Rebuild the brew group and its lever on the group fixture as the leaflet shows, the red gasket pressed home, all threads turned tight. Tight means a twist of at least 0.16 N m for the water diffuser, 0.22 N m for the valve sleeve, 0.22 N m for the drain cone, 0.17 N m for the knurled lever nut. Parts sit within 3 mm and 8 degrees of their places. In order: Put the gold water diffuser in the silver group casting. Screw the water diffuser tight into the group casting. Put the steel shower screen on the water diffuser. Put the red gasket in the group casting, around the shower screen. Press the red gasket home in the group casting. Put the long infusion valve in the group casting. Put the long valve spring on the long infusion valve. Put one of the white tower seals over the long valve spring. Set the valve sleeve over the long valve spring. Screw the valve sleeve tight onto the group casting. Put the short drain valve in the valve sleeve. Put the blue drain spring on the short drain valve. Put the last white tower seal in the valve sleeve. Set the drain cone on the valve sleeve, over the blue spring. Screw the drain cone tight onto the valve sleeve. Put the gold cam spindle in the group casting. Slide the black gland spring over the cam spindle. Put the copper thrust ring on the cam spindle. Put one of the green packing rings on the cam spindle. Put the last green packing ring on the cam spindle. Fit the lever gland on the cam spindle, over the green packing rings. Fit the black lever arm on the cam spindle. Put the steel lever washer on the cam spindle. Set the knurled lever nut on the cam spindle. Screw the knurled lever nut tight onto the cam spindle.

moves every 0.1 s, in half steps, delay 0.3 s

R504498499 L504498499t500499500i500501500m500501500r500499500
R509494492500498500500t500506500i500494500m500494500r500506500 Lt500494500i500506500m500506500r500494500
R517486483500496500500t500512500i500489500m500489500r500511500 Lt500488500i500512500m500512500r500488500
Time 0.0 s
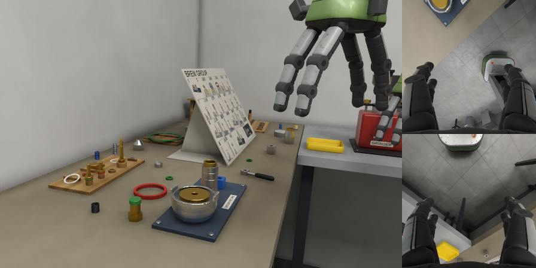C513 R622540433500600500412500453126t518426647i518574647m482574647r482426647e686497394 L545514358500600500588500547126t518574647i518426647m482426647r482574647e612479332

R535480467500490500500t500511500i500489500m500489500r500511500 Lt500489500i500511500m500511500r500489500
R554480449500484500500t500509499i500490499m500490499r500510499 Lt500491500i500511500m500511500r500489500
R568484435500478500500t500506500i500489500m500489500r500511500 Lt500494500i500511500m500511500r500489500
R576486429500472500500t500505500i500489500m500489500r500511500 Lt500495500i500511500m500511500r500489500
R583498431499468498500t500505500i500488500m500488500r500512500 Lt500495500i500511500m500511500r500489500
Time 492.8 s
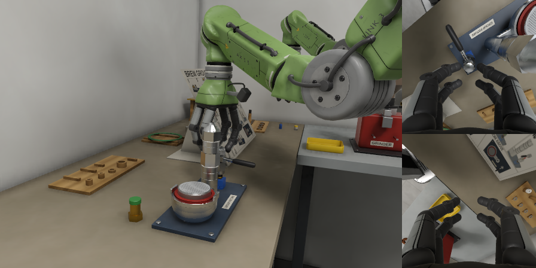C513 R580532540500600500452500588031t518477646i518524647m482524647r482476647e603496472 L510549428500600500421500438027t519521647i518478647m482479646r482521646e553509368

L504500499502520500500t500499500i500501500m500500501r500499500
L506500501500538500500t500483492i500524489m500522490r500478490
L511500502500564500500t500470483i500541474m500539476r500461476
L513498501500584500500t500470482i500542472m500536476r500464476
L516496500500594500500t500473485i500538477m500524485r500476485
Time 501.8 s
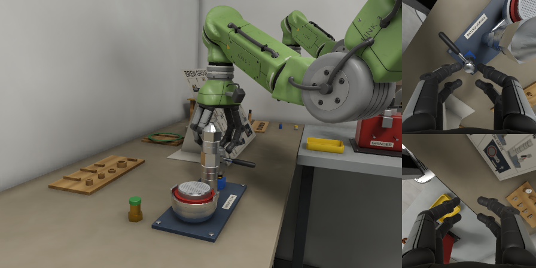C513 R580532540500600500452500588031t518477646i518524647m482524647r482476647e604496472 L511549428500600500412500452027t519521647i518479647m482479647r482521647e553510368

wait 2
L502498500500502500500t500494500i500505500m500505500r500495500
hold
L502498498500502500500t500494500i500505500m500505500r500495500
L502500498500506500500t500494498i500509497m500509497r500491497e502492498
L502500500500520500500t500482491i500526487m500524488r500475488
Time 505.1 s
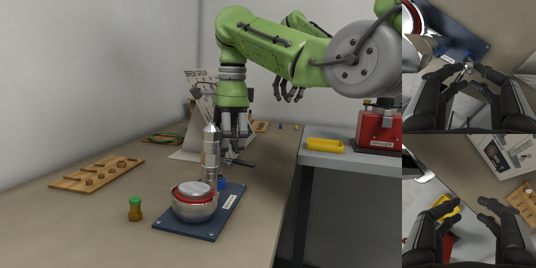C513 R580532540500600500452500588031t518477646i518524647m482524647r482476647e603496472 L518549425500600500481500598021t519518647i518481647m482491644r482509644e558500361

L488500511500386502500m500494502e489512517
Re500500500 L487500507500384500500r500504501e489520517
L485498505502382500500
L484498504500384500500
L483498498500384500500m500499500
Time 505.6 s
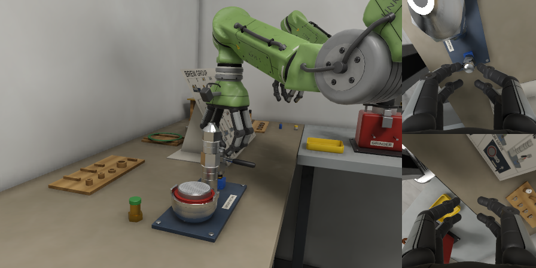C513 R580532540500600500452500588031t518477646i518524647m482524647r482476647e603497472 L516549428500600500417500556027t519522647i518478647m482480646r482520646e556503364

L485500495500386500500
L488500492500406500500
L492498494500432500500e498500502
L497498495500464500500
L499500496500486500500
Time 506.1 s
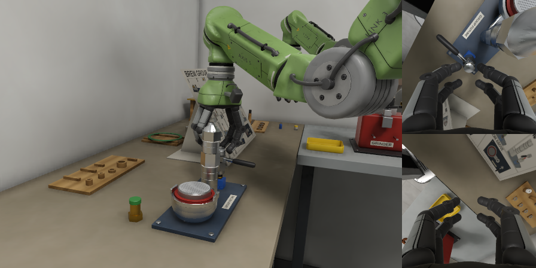C513 R580532540500600500452500588031t518477646i518524647m482524647r482476647e603496472 L511549428500600500409500458027t519522647i518478647m482479647r482521646e554508367

hold
hold
L500498498500502500500t500496500i500503500m500503500r500498500
Lt500494500i500506500m500505500r500496500
L502500498500502500500t500494500r500496500
L502500500500506502500i500505500m500505500r500496500
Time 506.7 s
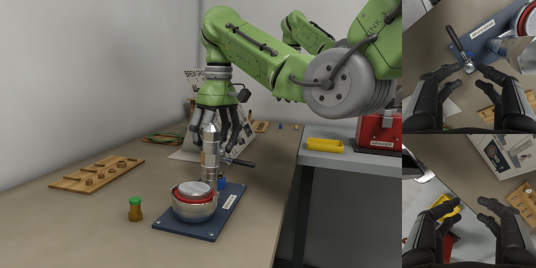C513 R580532540500600500452500588031t518477646i518524647m482524647r482476647e604496472 L510549428500600500421500438027t519522647i518478647m482479647r482521646e553509368

L504498501500520502500t500494498i500508497m500507498r500494498
L506498501500538500500t500484493i500522490m500520491r500480491
L511500502500564500500t500477488i500532482m500529484r500471484
L513500503500584500500t500481490i500527486m500518490r500481490
L515498501500596500500t500482493i500525489m500512495r500488495
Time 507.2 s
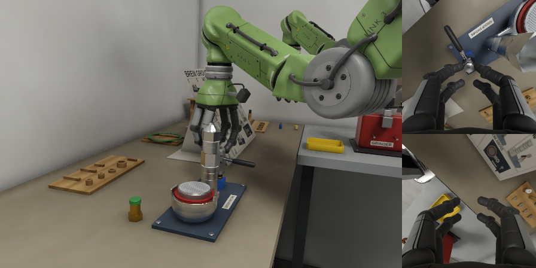C513 R580532540500600500452500588031t518477646i518524647m482524647r482476647e604496472 L511549428499600500417499444017t519516647i518483647m482486646r482515646e554508367

L516498496500596500500t500484493i500523490m500510495r500490496
L517498494500596500500t500485494m500510496
L515498495500598500500t500486495i500520492m500508497r500493497
L512498491500598500500t500488495i500518493m500505498r500495498
L512498489500598498500t499490496i500515495m500503499r500497499
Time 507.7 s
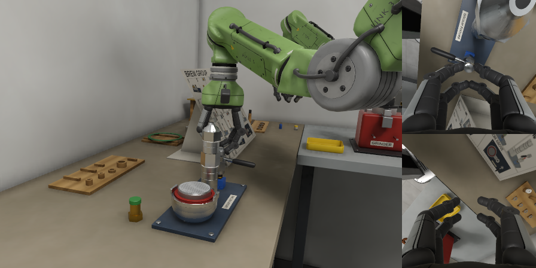C513 R580532540500600500452500588031t518477646i518524647m482524647r482476647e604496472 L513549429500600500400500503014t519515646i518484646m482495642r482506642e555505366

L511498485500596500500t499492497i500512496m500499500r500500501
L509500486500594500500t500494498i500510497m500498501r500502501
L507500486500578500500t500495498i500508497m500497501r500504501
L504498489500558500500t500496498i500507498m500496501r500504501
L500500492500532500500i500506498m500496501r500504501
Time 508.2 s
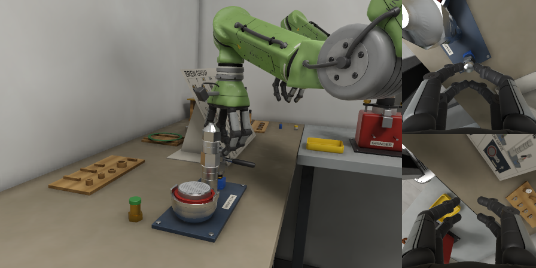C513 R580532540500600500452500588031t518477646i518524647m482524647r482476647e604496472 L517549427500600500444500583015t518515647i518483647m482494643r482507643e557501362

L501500496t500494498i500507498m500499501r500501501
Lt500491497i500512496m500505499r500496499
Lt500487495i500518493m500511496r500490496
Lt500490497i500514495m500507497r500493497
Lt500497499i500504499m500499500r500501500
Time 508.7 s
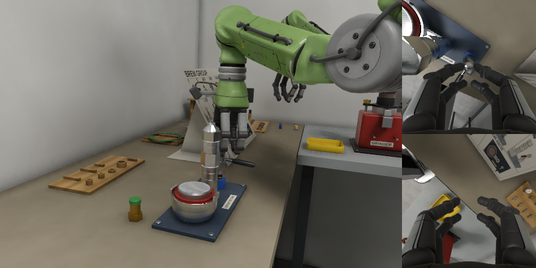C513 R580532540500600500452500588031t518477646i518524647m482524647r482476647e603496472 L517549425500600500485500599016t518516647i518483647m482489645r482512645e558499360

Lt500501500i500499500m500495502r500505502
L502498498502498500500t500502500i500498500m500494502r500505502
L500500500502494500500t500502500i500498500m500494501r500505501
L500500502500476500500t500502499i500497499m500495500r500504500
L499498504500454500500t500504499i500496499m500493500r500506500
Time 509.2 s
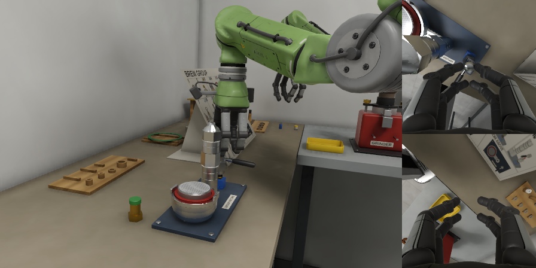C513 R580532540500600500452500588031t518477646i518524647m482524647r482476647e603496472 L518549425500600500485500599018t518517647i518482647m482492644r482510644e558499360

L496498509500424500500i500497500m500493501r500506501
L492500510500398500500t500502500m500494501r500506501
L488498511500386500500m500496501r500504501
L486498509500384500500r500503501
L485498505500384500500m500498501
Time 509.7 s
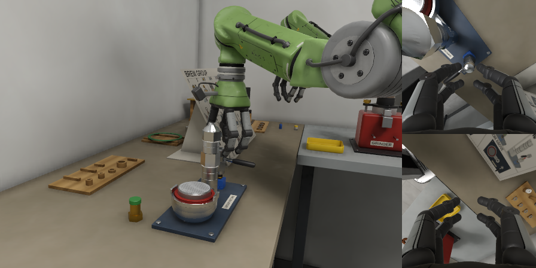C513 R580532540500600500452500588031t518477646i518524647m482524647r482476647e603496472 L517549426500600500446500584027t518521646i518478647m482482645r482518645e557501362

L484500502500382500500i500501500
L485500497500382500500e492510512
L485500495500388500500e494508510
L487498495500408500500
L490498494500432500500
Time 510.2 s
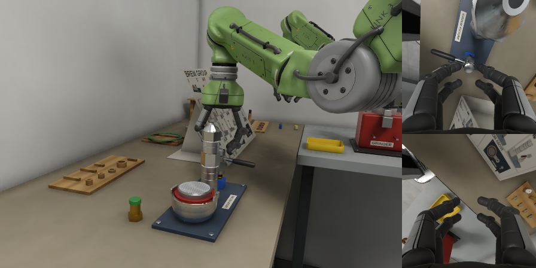C513 R580532540500600500452500588031t518477646i518524647m482524647r482476647e604496472 L513549428500600500400500496027t518521646i518478647m482479647r482521646e554506366

L497498495500462500500
hold
hold
hold
Lt500496500i500505500m500505500r500496500
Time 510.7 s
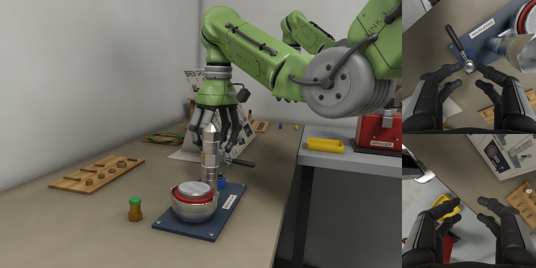C513 R580532540500600500452500588031t518477646i518524647m482524647r482476647e604496472 L510549428500600500421500439027t518521646i518479647m482479647r482521646e553508368

hold
Lt500496500i500506500m500505500r500495500
L502500498500504502500t500499500i500502500m500501500r500499500
L504500499500520502500t500483493i500525488m500524489r500477489
L506500501500538500500t500469483i500544471m500542472r500459473
L509500502500564500500t500465478i500548464m500542467r500458468
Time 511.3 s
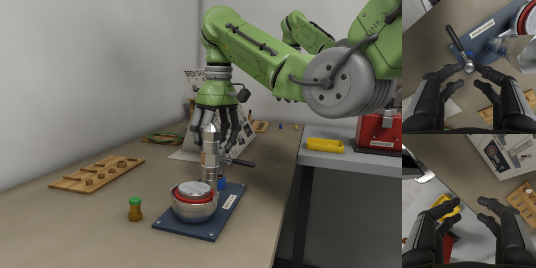C513 R580532540500600500452500588031t518477646i518524647m482524647r482476647e603496472 L510549428500600500421500439019t518518647i518482647m482483647r482517646e553508368

L513498503500586500500t500469482i500542471m500530478r500470479
L516498500500596500500t500471484i500541474m500529481r500472482
L516498498500596500500t500473486i500539476m500527483r500474484
L515498495500596500500t500474486i500538477m500525484r500475485
L515498493500596500500t499475487i500536479m500524485r500476486
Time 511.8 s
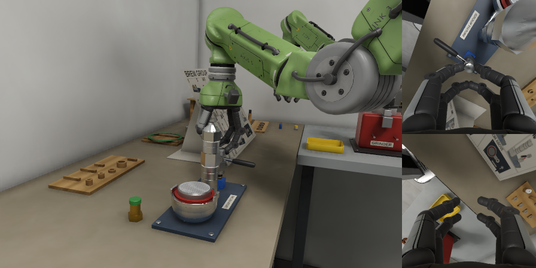C513 R580532540500600500452500588031t518477646i518524647m482524647r482476647e603496472 L513549429499600500401499486014t519515645i518485646m482496641r482505641e554507367

L512498491500598500500t499476488i500535480m500523486r500477487
L512498489500598500500t499477489i500534481m500522487r500478488
L511498485500596500500t500477489m500521487r500479488
L509498486500594500500t500478490i500532483m500521488r500480489
L505498487500578500500t500479490i500531484m500519489r500481490
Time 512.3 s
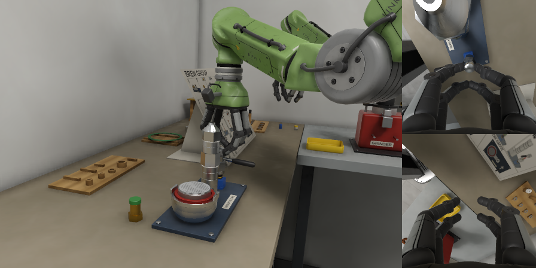C513 R580532540500600500452500588031t518477646i518524647m482524647r482476647e604496472 L516549427500600500425500566014t518515645i518485646m482495642r482505642e556503364

L504498489500558500500i500530485m500518490r500482491
L501498494500530500500t500480491i500529485r500483491
Li500528486m500517491
L502498498500502500500t500481492m500516492r500485492
L502498498t500482492i500527487
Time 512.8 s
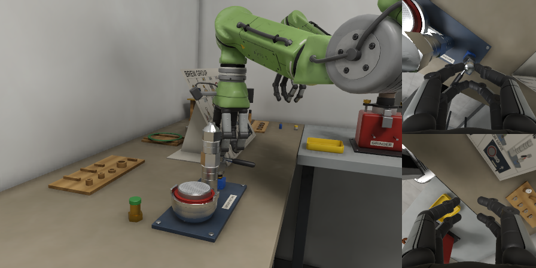C513 R580532540500600500452500588031t518477646i518524647m482524647r482476647e603496472 L518549425500600500480500598014t518516646i518485646m482495642r482505642e558499360

Li500526488m500515492r500486493
Lt500483492i500525488m500514492r500487493
Lt500483493m500513493r500488494
Lt500484493i500524489
hold
Li500523489
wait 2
Lt499488496i500518493m500509496r500491496
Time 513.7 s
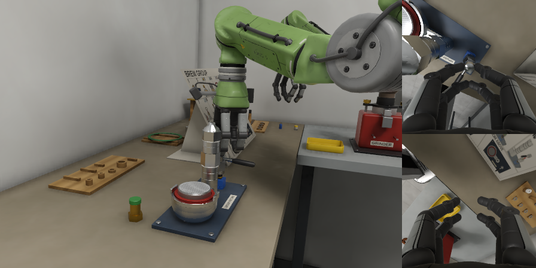C513 R580532540500600500452500588031t518477646i518524647m482524647r482476647e603496472 L518549425500600500485500599015t519516646i518485646m482495643r482506642e558499360

L502498498502498500500t500496499i500506498m500503499r500497499
Lt500501500i500499500m500499500r500501500
L500500498500494500500i500499500
L498500502498478500500t500501500i500499500m500499500r500501500
L499500504500454500500t500502500i500498500m500498500r500502500
L496500509500422500500t500504500i500497500m500497500r500503500
L492500510500398500500r500503500
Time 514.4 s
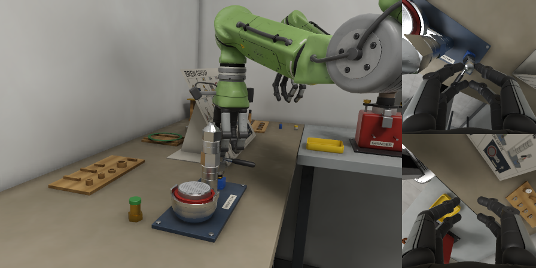C513 R580532540500600500452500588031t518477646i518524647m482524647r482476647e603496472 L517549425500600500481500598019t519518646i518483647m482493643r482507643e558499360

L490498510500388500500t500501500m500494501r500506501
L488498509500384502500i500499500m500491502r500508502
L485500505500384500500i500499500m500491502r500508503
L484500502500384500500m500493502r500507502
L483498498500384500500e492510512
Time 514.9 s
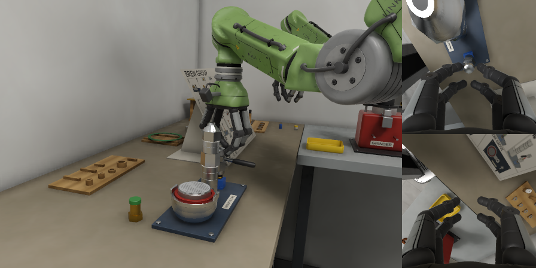C513 R580532540500600500452500588031t518477646i518524647m482524647r482476647e603496472 L516549427500600500423500564026t519522646i518480647m482489644r482511643e556503363

L485498495500386500500r500503501
L488500492500406500500
L492500494500432500500m500499500
L497500495500462500500
hold
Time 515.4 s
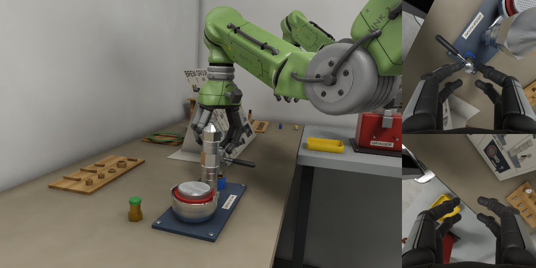C513 R580532540500600500452500588031t518477646i518524647m482524647r482476647e604496472 L511549428500600500409500459026t519521646i518479647m482480646r482521646e554507367

L500498498
hold
Lt500498500i500504500m500502500r500497500
Lt500495500i500506500m500504500r500495500
Li500506500r500495500
L502500498500502500500t500496500m500504500r500495500
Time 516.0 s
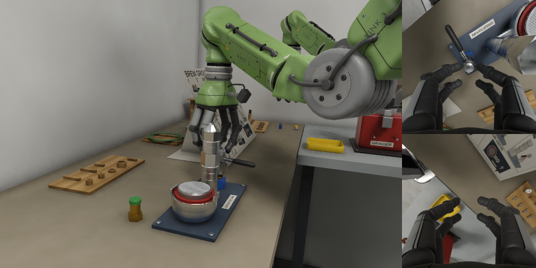C513 R580532540500600500452500588031t518477646i518524647m482524647r482476647e604496472 L510549428500600500421500438026t519521646i518479647m482479646r482521647e553509367

L502500500500506500500t500493498i500511496m500509498r500490497
L504500499500520500500t500479490i500532483m500528486r500471485
L506500501500538500500t499469481i500545469m500540473r500460472
L509498502500564500500t499474486i500537477m500525484r500476484
L513498503500584500500t500479490i500531483m500518490r500483490
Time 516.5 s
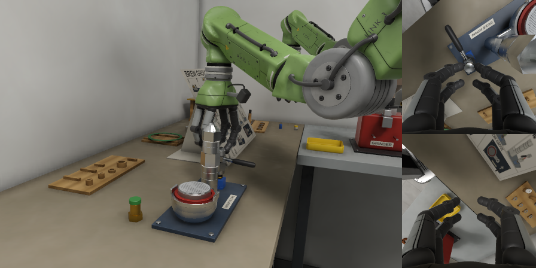C513 R580532540500600500452500588031t518477646i518524647m482524647r482476647e604496472 L510549428500600500420500440017t519516647i518483647m482485646r482514646e553509368

L515496501500594502500t500482491i500529485m500515492r500485492
L516496498500596500500t500483492i500527486m500514493r500487493
L515498495500598500500i500526487m500513494r500488494
L515498493502598500500t500484493m500512494
L514498491502598500500i500525488r500488494
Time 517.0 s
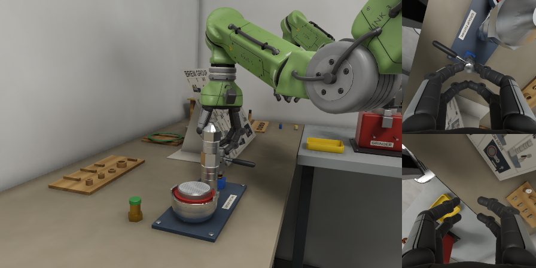C513 R580532540500600500452500588031t518477646i518524647m482524647r482476647e604496472 L513549429500600500400500494014t519515646i518485646m482494642r482504642e554506366

L512498489500596500500r500489494
L510498488500598500500t500485493i500524488m500511494
L507498486500594500500i500523489m500510495r500490495
L505498487500578500500
L504498489500558502500
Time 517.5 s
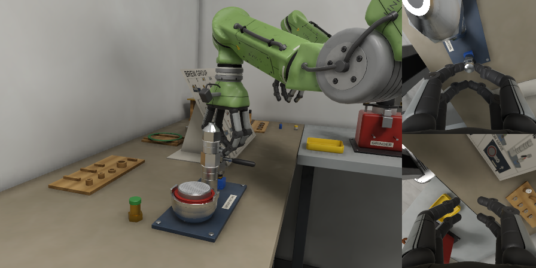C513 R580532540500600500452500588031t518477646i518524647m482524647r482476647e603496472 L516549427500600500431500572014t518516646i518485646m482494642r482505642e556502363

L503498493500532502500m500511495
hold
hold
hold
hold
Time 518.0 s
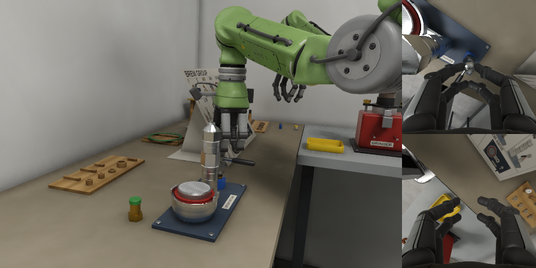C513 R580532540500600500452500588031t518477646i518524647m482524647r482476647e603496472 L517549425500600500484500599014t518516646i518485646m482493642r482505642e558499360

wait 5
Lt500485494i499522490m500510495r500491495
Lt500493497i500511496m500505498r500495498
Lt500501500i500501500m500500501r500500501
L502498498500498500500i500499500m500499500r500501500
L502498498500494500500t500501500i500499500m500499500r500501500
L500498502500478500500t500501499i500498499m500498499r500502499
L499498504500454500500t500503500i500497500m500497500r500503500
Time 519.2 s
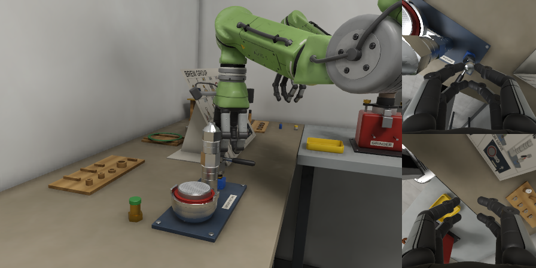C513 R580532540500600500452500588031t518477646i518524647m482524647r482476647e603496472 L517549425500600500484500599017t518518646i518484647m482492643r482506643e558499360

L496500509500422500500t500503500i500497500m500497500r500503500
L492500512500398500500t500501500i500497500m500497500r500503500
L488498511502386500500m500493502r500508502e489514517
L485498507500384500500t500501500m500492503r500509503
L487500505500384500500m500493503r500509503
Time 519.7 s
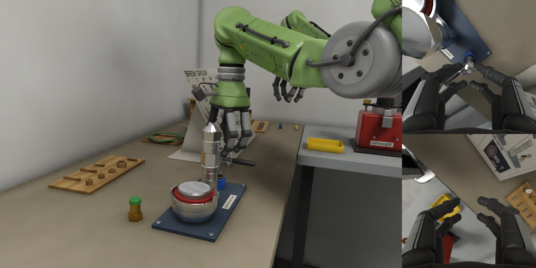C513 R580532540500600500452500588031t518477646i518524647m482524647r482476647e603496472 L517549426500600500446500584024t518521646i518480647m482489643r482509643e557501362

L484500504500384502500m500495502r500506502
L483500498500384500500
L485498495500388500500r500502501
L488498492500406500500
L492498494500430500500
